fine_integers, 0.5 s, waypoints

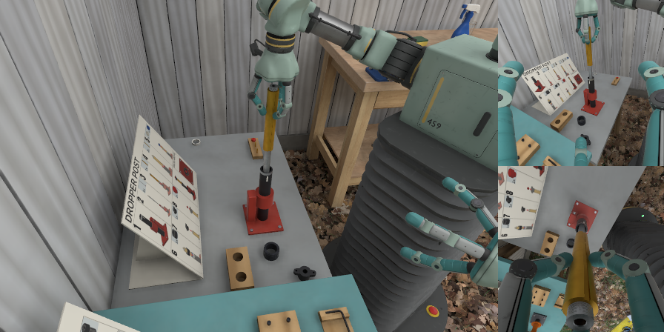R 452 -266 398, 2 -2 -100, -85 53 -2, 21, tips 0 -20 146, 17 9 146, -14 8 146. L 437 131 385, 13 -99 -7, -91 -15 39, 142, tips 0 82 147, 71 -41 147, -71 -41 147. Base. Camera 885 240 799, -45 -61 -66, -82 57 3
45213,-26579,39773,-15213,27452,-422,2136,0,-1972,14588,1720,945,14592,-1447,832,14602,43728,13106,38544,15087,-8592,9760,14210,0,8201,14657,7109,-4103,14653,-7108,-4104,14653,0,0,0

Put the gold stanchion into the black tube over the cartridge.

45243,-26625,31686,-15217,27444,-419,657,0,-693,14002,195,87,13783,-29,-40,13803,43763,13077,38527,15087,-8587,9755,14210,0,8202,14656,7111,-4104,14652,-7110,-4105,14652,-2,-2,-1
